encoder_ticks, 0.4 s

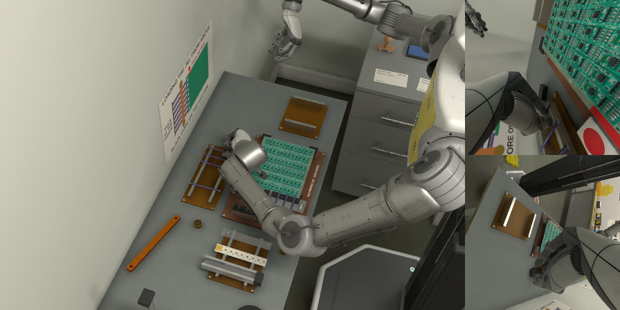R joints 21 55 -1 95 97 -100 -136, 582 -429 211, 55 35 -76, -75 60 -28, 13, tips 16 36 135, 25 65 135, 7 65 135, -11 44 71. L joints 39 13 -49 63 -125 28 108, 656 -114 28, 64 -8 -77, 5 100 -6, 0, tips 17 -41 134, 17 -61 135, 7 -47 79, -11 -44 70. Torso joints 821. Base. Camera 318 1043 1465, 17 -62 -77, -96 -28 1
2283,2672,2036,3134,3155,912,497,13,16,36,135,25,65,135,7,65,135,-11,44,71,2491,2194,1488,2767,627,2361,3272,0,17,-41,134,17,-61,135,7,-47,79,-11,-44,70,821,0,0,2048

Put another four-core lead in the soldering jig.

2284,2672,2036,3134,3154,912,497,12,16,36,134,25,65,135,7,65,136,-11,44,71,2519,2242,1468,2814,785,2414,3139,0,17,-44,133,17,-58,134,6,-47,77,-11,-44,68,821,0,0,2048
